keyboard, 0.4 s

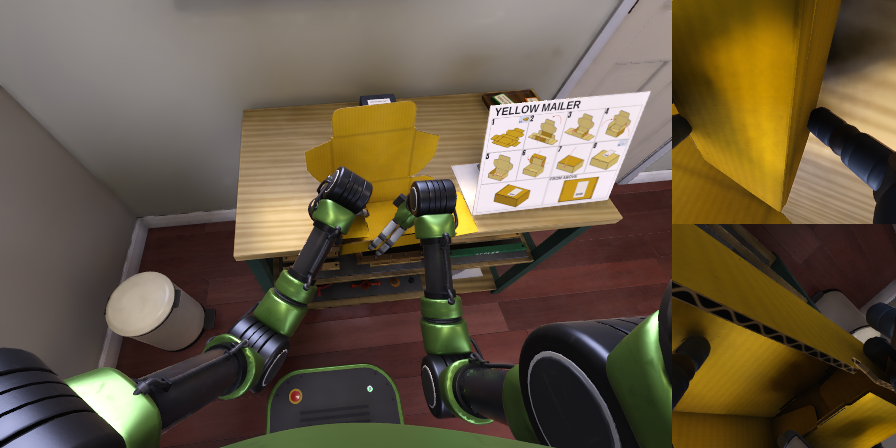R 131 722 400, -42 90 -8, -49 -30 -82, 98, tips 0 -57 146, 12 58 146, -12 58 147. L 9 704 446, 24 89 39, -95 30 -11, 74, tips 0 23 144, 12 -71 144, -12 -65 143. Base. Head -5 59. Camera 760, 0 86 52, 100 0 0

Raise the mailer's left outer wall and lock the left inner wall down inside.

R> a1 w1 e1 z6 thumb 0 -3 0 L> d1 r4 w1 i1 l1 thumb 0 4 1 index 0 -15 -3 middle 0 -15 -4
